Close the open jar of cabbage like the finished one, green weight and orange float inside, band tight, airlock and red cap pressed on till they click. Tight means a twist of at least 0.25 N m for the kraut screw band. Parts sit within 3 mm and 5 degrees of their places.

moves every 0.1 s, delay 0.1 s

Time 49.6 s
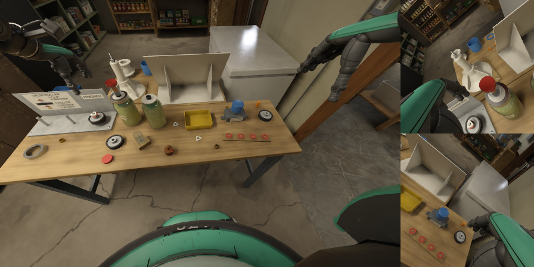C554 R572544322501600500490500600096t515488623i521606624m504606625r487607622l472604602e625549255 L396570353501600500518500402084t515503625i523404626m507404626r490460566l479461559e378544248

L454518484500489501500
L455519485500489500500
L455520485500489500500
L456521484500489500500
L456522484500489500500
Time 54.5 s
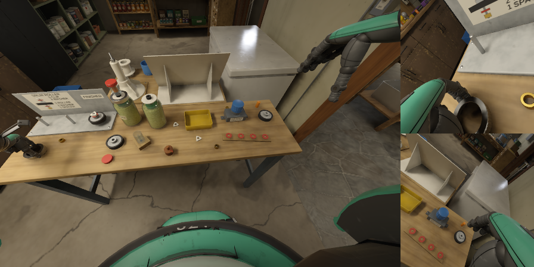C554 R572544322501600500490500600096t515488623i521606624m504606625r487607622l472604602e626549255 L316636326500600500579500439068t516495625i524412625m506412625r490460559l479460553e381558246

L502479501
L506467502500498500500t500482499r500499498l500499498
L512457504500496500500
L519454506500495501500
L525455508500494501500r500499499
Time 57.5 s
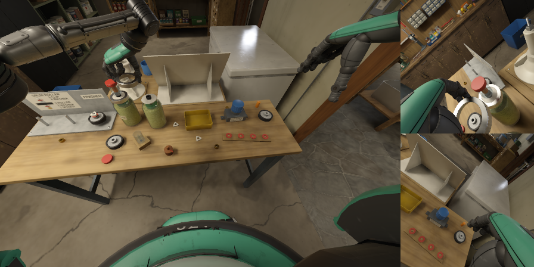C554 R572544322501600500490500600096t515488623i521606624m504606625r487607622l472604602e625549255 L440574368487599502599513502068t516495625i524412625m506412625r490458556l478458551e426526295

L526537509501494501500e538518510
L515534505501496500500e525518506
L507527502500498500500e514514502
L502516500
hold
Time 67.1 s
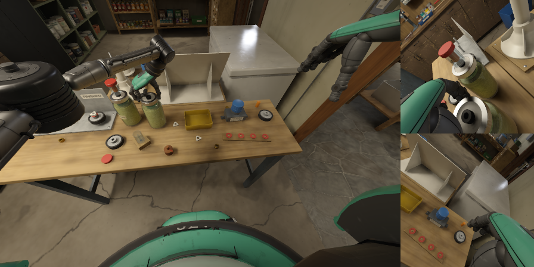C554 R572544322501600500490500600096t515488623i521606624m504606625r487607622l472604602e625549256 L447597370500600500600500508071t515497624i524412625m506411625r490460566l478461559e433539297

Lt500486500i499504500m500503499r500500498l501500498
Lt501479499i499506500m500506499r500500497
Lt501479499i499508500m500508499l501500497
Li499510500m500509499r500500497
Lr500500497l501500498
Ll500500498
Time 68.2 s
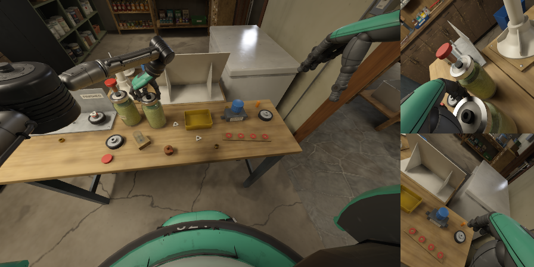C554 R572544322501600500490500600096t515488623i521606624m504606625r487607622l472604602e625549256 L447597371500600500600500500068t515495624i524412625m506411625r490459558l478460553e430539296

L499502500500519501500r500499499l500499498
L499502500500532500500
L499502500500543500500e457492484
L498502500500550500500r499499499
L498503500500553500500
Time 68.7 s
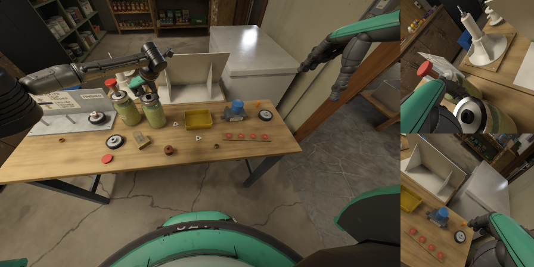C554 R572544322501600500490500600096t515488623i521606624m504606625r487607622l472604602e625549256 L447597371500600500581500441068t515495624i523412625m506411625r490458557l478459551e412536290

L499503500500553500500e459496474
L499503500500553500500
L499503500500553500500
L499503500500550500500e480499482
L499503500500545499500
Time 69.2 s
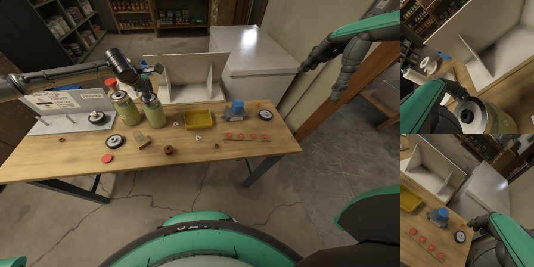C554 R572544322501600500490500600096t515488623i521606624m504606625r487607622l472604602e625549256 L447597370500600499497499400068t515495624i523412625m506411625r490458556l478459551e396534278

L499503500500542499500e494501494
L499503500500541499500
L498502501500540499500
L499502501500541500500
L499502501501545500500e521525515
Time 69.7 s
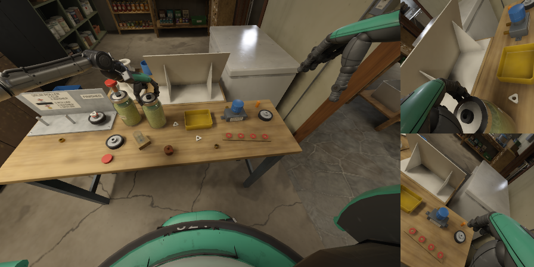C554 R572544322501600500490500600096t515488623i521606624m504606625r487607622l472604602e625549256 L447598370500600499434499425068t516495624i524412625m506411625r490458556l478459551e395537277

L499503501500545499500
L499503500500538499500
L500503500500528499500t498480499m500508500r500499499
L500502500500515500500
hold
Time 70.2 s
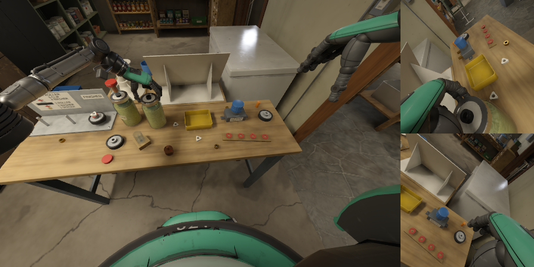C554 R572544322501600500490500600096t515488623i521606624m504606625r487607622l472604602e625549256 L446598370500600500402500482068t515494624i524411625m506411625r490457556l478459551e410544288

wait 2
Lt499487500i500506501m500506500
L500501501t500497500i500501500m500501500
L500500501t500501500i500499500m500499500
L500500501499498500500t500501500i500499500m500499500
L500499501499489500500t500502500i500498500m500498500
L500499500500478500500t500502500i500498500m500497500
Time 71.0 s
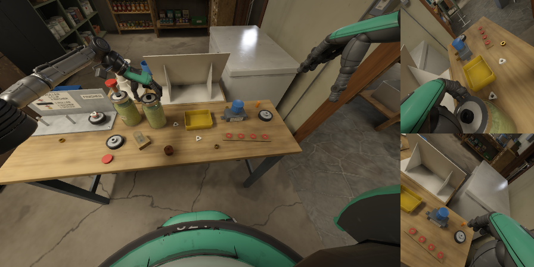C554 R572544322501600500490500600096t515488623i521606624m504606625r487607622l472604602e625549256 L447598370499600499402499479072t515497624i524410625m506410625r490457556l478459551e408544287

L500499499501466500500t500506500i499495500m500494500r500501502l500501501e467496477
L500499499501457500500t500505500m500496500r501503503l501502505
L500499499500456499500t500503500i500497500m500498500r500502506l501502505
L501499499500459499500r500501504l501502504
L501500500500460499500l500500504
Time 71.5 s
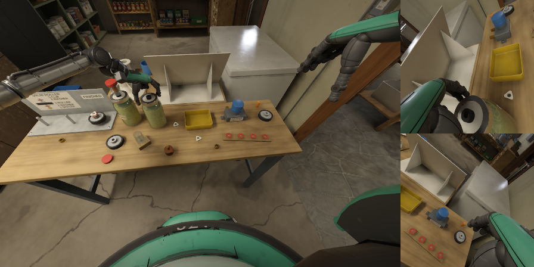C554 R572544322501600500490500600096t515488623i521606624m504606625r487607622l472604602e626549256 L447598370499600499432499427083t515502624i523405625m506404625r490460559l479461555e396541278

L501500500500458500500r500500502
L500500500500456500500r500500502l500499503
L500499500500453500500r500500502l501500502
L500499501500450500500r500500502
L500499501500448501500r500500502e527500523
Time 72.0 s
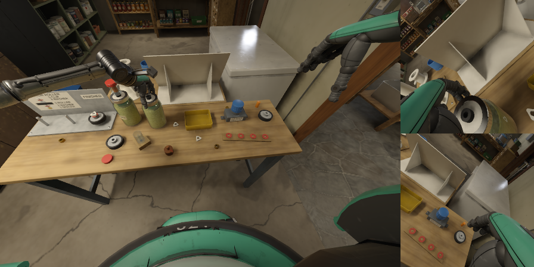C554 R572544322501600500490500600096t515488623i521606624m504606625r487607622l472604602e625549256 L447598370501600499514499401083t515502624i524404625m506404625r490460564l479461559e398539280

L500500501500447501500r500500502
L500499501500447501500
L500500499499448501500e544504526
L501500499499456501500
L501500499499467501500
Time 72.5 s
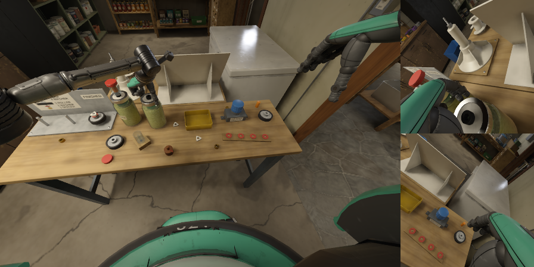C554 R572544322501600500490500600096t515488623i521606624m504606625r487607622l472604602e625549256 L447597371500600501589500455083t515502624i524404625m506404625r490460566l479461560e418540292

L500500499499481500500
L500500499499493500500
hold
Lt500498500i500502500m500502500
L500500499t500495500i500505500m500505500
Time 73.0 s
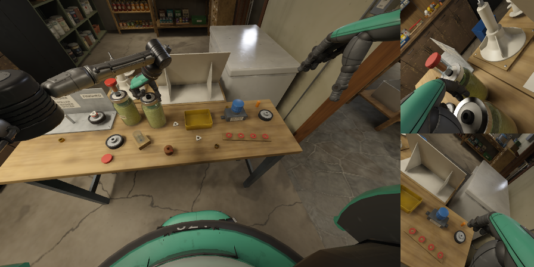C554 R572544322501600500490500600096t515488623i521606624m504606625r487607622l472604602e626549256 L447597370500600500597500477083t515502624i524404625m506404625r490460566l479461560e423541294

Lt500495500i500505500
Lt500495500i500505500m500505500
Lt500495500i500505500m500505500
Lt499500500i500505500m500505500
Lt500498500i500501500m500501500
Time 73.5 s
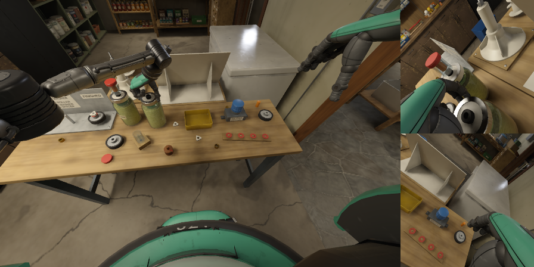C554 R572544322501600500490500600096t515488623i521606624m504606625r487607622l472604602e626549255 L447597370500600500597500477071t515498624i524412625m506412625r490460566l479461560e423541294

Lt500490500i499504500m500503499r500500499l500500499
Lt501482500i499506500m500506499r500500497l500500497
Lt501480499i499508500m500508499l501500497
Li499509500r500500497
Lt501481499i499510500m500510499r500500497l501499497
hold
Lr500500497l500500498
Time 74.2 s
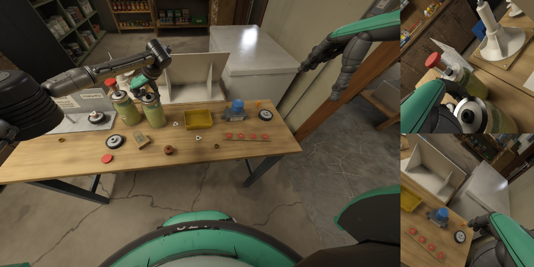C554 R572544322501600500490500600096t515488623i521606624m504606625r487607622l472604602e625549256 L447597370500600500597500477068t515495624i524412625m506412625r490460562l479461556e423541294

Lr500499497l500500498
hold
L499501500500506500500t500481499m500509499r500499498l500499498
L499503500500515500500
L499503500500525500500i500510500r499499498l500499498e476496490
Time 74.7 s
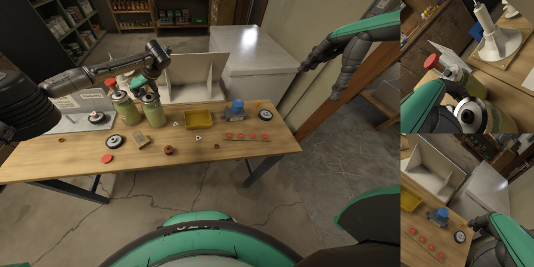C554 R572544322501600500490500600096t515488623i521606624m504606625r487607622l472604602e625549256 L447597370500600500594500467068t515495624i523412625m506412625r490459558l479459552e420541293

L499503500500534500500
L499503500500543499500
L499503500500549499500e461496477
L499503500500551500500
L500503500500551500500
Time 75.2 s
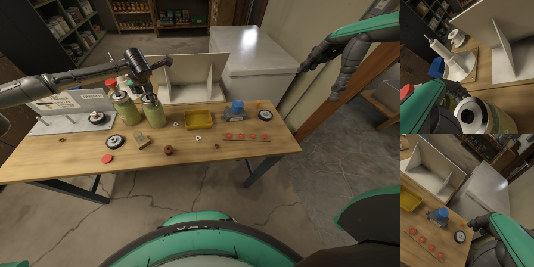C554 R572544322501600500490500600096t515488623i521606624m504606625r487607622l472604602e625549256 L447598370500600500542500409068t515496624i524412625m506412625r490458556l478459551e401538283

L500503500499551500500
L500503500500550499500e483497484
L499503500500543499500
L499503500500533499500
L500502500500520499500e499501499
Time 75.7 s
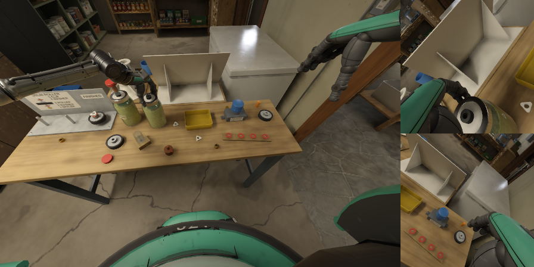C554 R572544322501600500490500600096t515488623i521606624m504606625r487607622l472604602e625549256 L447598370500600500463500407068t515496624i524412625m506412625r490458556l478459551e394538276

hold
L499502500500502500500
hold
hold
L500505500500504500500
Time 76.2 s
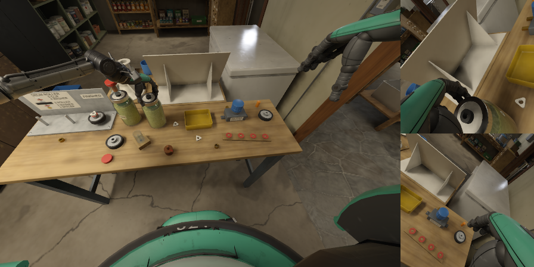C554 R572544322501600500490500600096t515488623i521606624m504606625r487607622l472604602e625549256 L447598370500600500456500410068t515495624i524412625m506412625r490458556l478459551e394537276

L500507500500509500500t502467496i498516499m500515498r500499501l500500501
L500510500499510500500t504450488i498525497m500523495
L500513500499510500500t504445485i498528496m500526494r500499500
L500515500499511500500t504444484i498529496m500527494l500499499
L500517499499511501500
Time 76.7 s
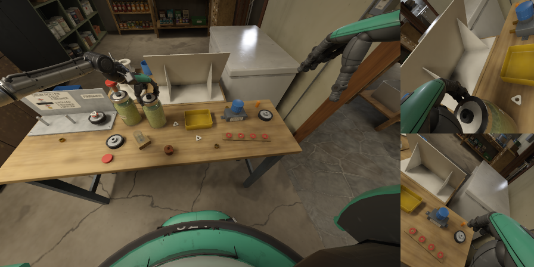C554 R572544322501600500490500600096t515488623i521606624m504606625r487607622l472604602e625549256 L447598371501600501441501419066t516494624i524413625m506414624r490457557l478459552e395540277

L500517499499511501500
L500517499498511500500t504445483
L500517499498511500500
L500517498498511501500
hold
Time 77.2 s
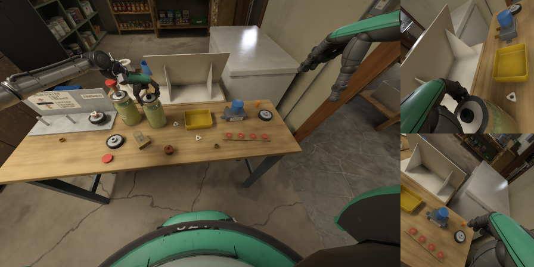C554 R572544322501600500490500600096t515488623i521606624m504606625r487607622l472604602e625549256 L446598371501600501428501431066t519494624i523413625m505414625r490457556l478458551e397542279

hold
hold
L500513498498499501500
L499510498498496500500
L499507498498495500500
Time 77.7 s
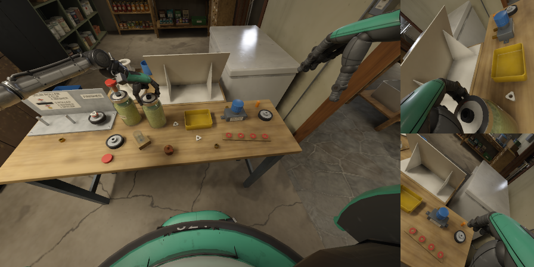C554 R572544322501600500490500600096t515488623i521606624m504606625r487607622l472604602e625549256 L446598371501600501429501429066t518494624i524413625m505414625r490457556l478458551e396542278

L499504498499495501500t501457491i498522498m500520496
L499503499499497501500t501485499i499508500m500507499
L499502499t502501500i499500500m499500500
L499500499t502501500i500499500
L500499499t501502500i500499500m500499500
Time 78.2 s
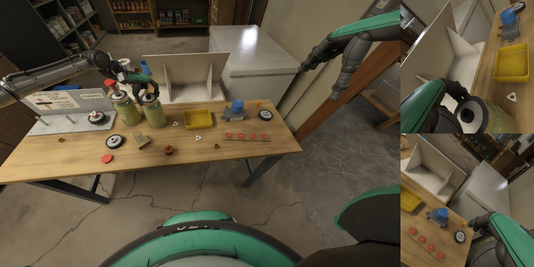C554 R572544321501600500490500600096t515488623i521606624m504606625r487607622l472604602e625549256 L446598370501600500433500426071t518497624i524411625m505412625r490457556l478458551e395541277

Lt501502500i500498500m500499500
Lt500505499i500495500m500495500r500501501l500501501
Lt499508499i500489500m501489500r500502504l500500503
Lt498505500i500492500r500501504l500501504
Lt497501500i500498500m501496500r500502504l501502506
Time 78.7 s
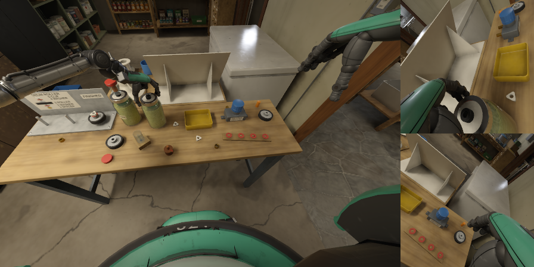C554 R572544322501600500490500600096t515488623i521606624m504606625r487607622l472604602e625549256 L446598370500600500433500426088t517504624i524400625m506402625r490459560l477458554e395541277

Lt498498500i500504500m500502500r500501505
Lt499497500i500504500m500504500r500501505l501500502
L500500500r500499503l501500502
Lr500500502
Lr500500501
Ll500501501
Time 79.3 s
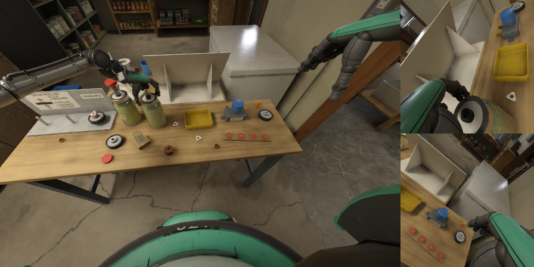C554 R572544322501600500490500600096t515488623i521606624m504606625r487607622l472604602e625549256 L446598370500600500433500426081t516501624i524405625m506405625r490460566l479460559e396541277

hold
L500495500e500494500
L500486500
L500478499t499492500i500507500m500506500
L499473497t499486500i500512500m500512500
L496470489500497500500t500485500i500513500m500512500
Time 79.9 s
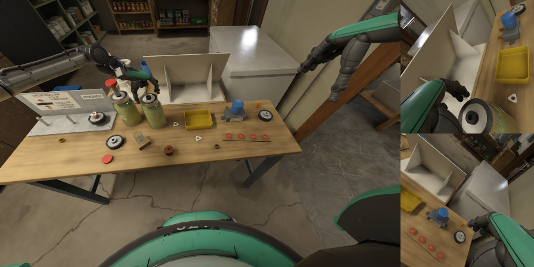C554 R572544322501600500490500600096t515488623i521606624m504606625r487607622l472604602e625549256 L446592370500600500433500426074t515497624i524409625m506408625r490460566l478461560e395537277

L492471476500492500500t500494500i500511500m500512500
L487481464500488500500t500496500i500505500m500505500
L485495458500485500500t500497500i500504500m500504500
L485509457499484500500t501489499i500505499m500504499r500500499l501500499
L486522460499484500500t500499500i500501500m500502500r500500501l501500500
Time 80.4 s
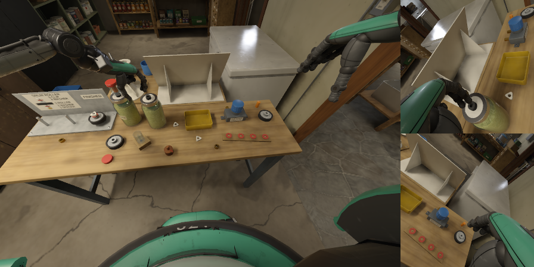C554 R572544322501600500490500600096t515488623i521606624m504606625r487607622l472604602e625549256 L440583354500600500449500414049t515485624i524422625m506421625r490460566l478461560e382533259

L488532467499484500500t500493500i500504500m500504500r500500499e487503471
L491539474499484499500t499503501i500498501m500499501r500500501
L493542481500484499500
L495543487500485500500i500498500
L498537493499489500500t500502500
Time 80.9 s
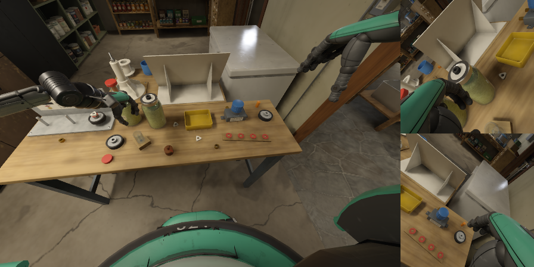C554 R572544322501600500490500600096t515488623i521606624m504606625r487607622l472604602e625549256 L435602339501600500477500403045t515482624i524423626m506423625r490460566l479461560e377538249

L499528497500494500500
L500518499
L500508500500499501500
hold
L500499500500500500500
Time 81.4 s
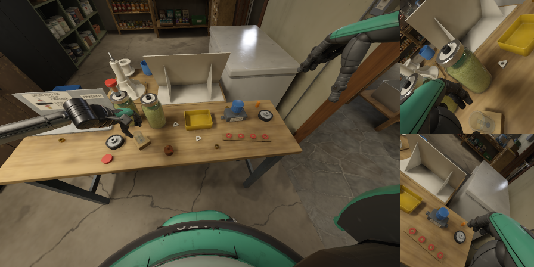C554 R572544322501600500490500600096t515488623i521606624m504606625r487607622l472604602e625549256 L435613337500600500485500401046t515484624i524423625m506423625r490460566l479461560e378540250

hold
hold
L499507500
L498514500
L499517500
L500518500
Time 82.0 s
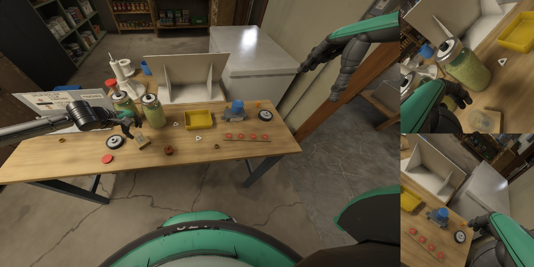C554 R572544322501600500490500600096t515488623i521606624m504606625r487607622l472604602e625549256 L434616337501600500485500401046t515484624i524423625m506423625r490460566l479461560e378541250

L500518500e503504506
L500516500e502502505
L500509500
hold
L500500500
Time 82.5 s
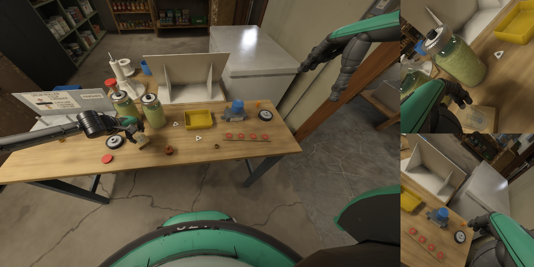C554 R572544322501600500490500600096t515488623i521606624m504606625r487607622l472604602e625549255 L434624337501600500485500401046t515484624i524423625m506423625r490460566l479461560e379543252

Lt500497500i500502500m500503500
Lt500495500i500505500m500505500
Lt500495500m500505500
Lt500495500i500505500m500505500
Lt500496500i500504500m500505500
Lt500496500i500504500m500505500
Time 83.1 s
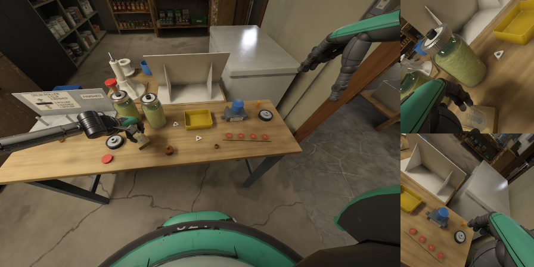C554 R572544322501600500490500600096t515488623i521606624m504606625r487607622l472604602e625549256 L434624337501600500485500401034t515478624i524429625m506429625r490460566l479461560e379543252

Lt500501500i500505500m500501500
Lt500499500i499500500m500501500
Lt501484496i499506498m500507497r500500498l500500499
Lt503470491i499512497m500514495r500500497l500500497
Lt503471491i499513497m500514495
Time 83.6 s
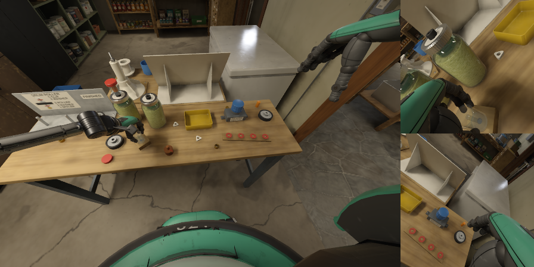C554 R572544322501600500490500600096t515488623i521606624m504606625r487607622l472604602e625549256 L434624337501600500485500401030t515476624i523431625m506431625r490460566l479461559e379543252

Lt503472491i498514497m500515495r500500497l501500497
Lt503472490i498515495m500515494r500500497l501499497
Lt503471490r500500497
Lt503470489m499516494r500500497l500500498
L500498500t503469489r500500497l500500498
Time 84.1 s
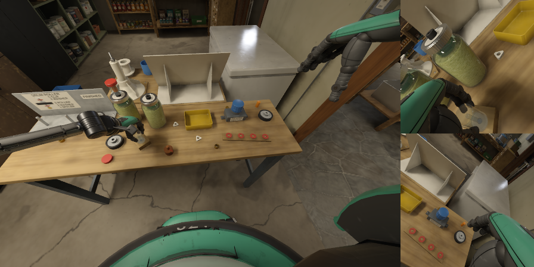C554 R572544322501600500490500600096t515488623i521606624m504606625r487607622l472604602e625549256 L434624337501600500485500401028t515475624i525432625m507432625r490460561l479460555e379543252

L500490500t504468488i497515495m499516493l500500498
L500480500t504468488i497516495m500517493r500499498l500499498
L501470500t504467487
L501463501t504466487i497517495r500499499l500499499
L501456504500502500500m499518493r499499499l500499499
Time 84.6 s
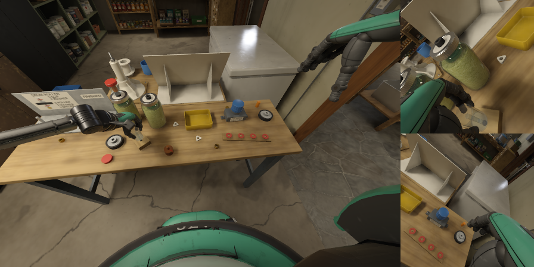C554 R572544322501600500490500600096t515488623i521606624m504606625r487607622l472604602e625549256 L434614338501600500485500401028t515475624i524432625m506432625r490460558l479460552e378540250

L502452506499503500500t504465486
L504450511499503500500t505463484i497519494m499519492r500499499l500499499
L506451515500503500500r500499499e503486510
L509454521500503500500r500498499e506485517
L510458526500503500500
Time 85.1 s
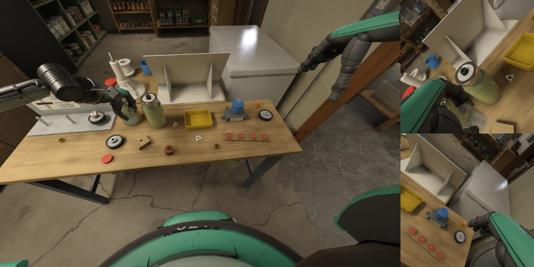C554 R572544322501600500490500600096t515488623i521606624m504606625r487607622l472604602e625549256 L436588343500600500480500402028t515474624i524432625m505432625r490458556l478458551e379533254

L512465533500503500500
L514472539500502500500
L516483541500502500500
L515494539500503500500
L511505530
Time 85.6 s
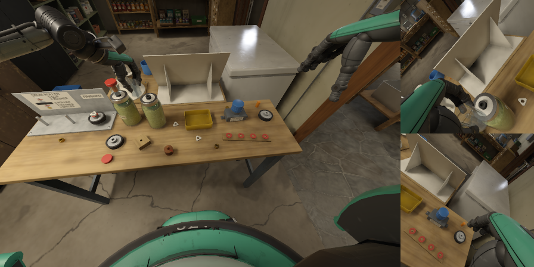C554 R572544322501600500490500600096t515488623i521606624m504606625r487607622l472604602e625549256 L443574361500600499476499403028t515474624i524431625m505432625r490457556l478458551e387529268

L507511519
L503509508
hold
hold
L499500500501500500500
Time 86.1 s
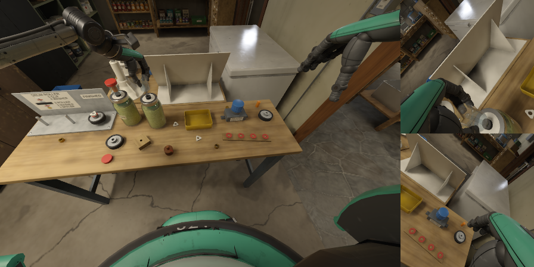C554 R572544322501600500490500600096t515488623i521606624m504606625r487607622l472604602e625549256 L447577370500600499474499403028t515474624i524431625m505432625r490457556l478458551e393531275

Lt503464485i497520493
hold
hold
L500502499e500497500
L500504499
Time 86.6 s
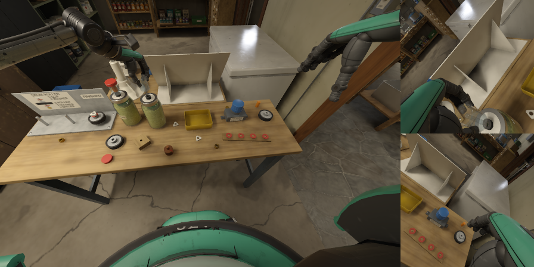C554 R572544322501600500490500600096t515488623i521606624m504606625r487607622l472604602e625549256 L446577370500600500474500403028t515474624i523431625m505432625r490457556l478458551e393530275

L500504500499500499500
L500505499
L500505500
L500505500
L500505500
